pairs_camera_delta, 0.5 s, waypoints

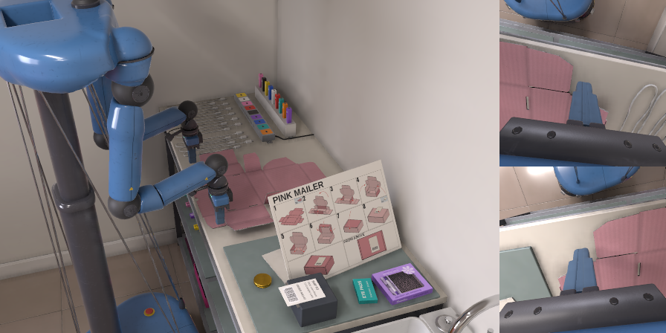R -102 184 1914, 2 84 54, -31 -51 81, 0. L -232 -28 2249, 2 84 54, -31 -51 80, 0. Base. Camera 1238, -2 -84 -54

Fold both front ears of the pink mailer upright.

R: position x=+1 y=+1 z=+2 grip=+1 | L: position x=+1 y=+1 z=+1 rotation rx=+0.1 ry=+0.0 rz=+0.0 | base forward=+0 left=+0 turn_left=+0.0
